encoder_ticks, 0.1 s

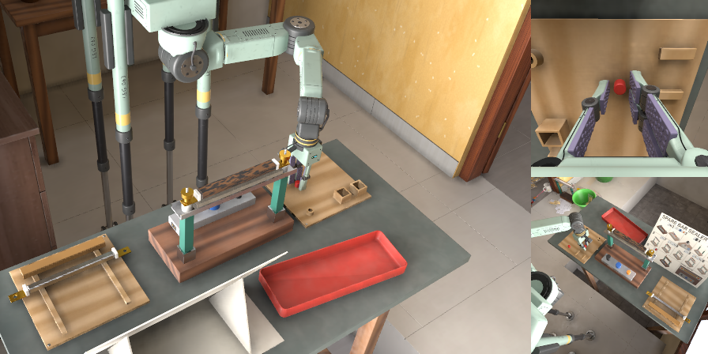R joints -88 91 91 124 89 89 53, 585 179 22, 0 0 -100, -100 -3 0, 26. Torso joints 618. Base. Camera 1525 -690 1166, -58 46 -67, 55 83 10
1045,3088,3083,3456,3066,3057,2648,26,618,0,0,2048

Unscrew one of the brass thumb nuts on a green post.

1044,3096,3070,3456,3053,3063,2648,26,618,0,0,2048
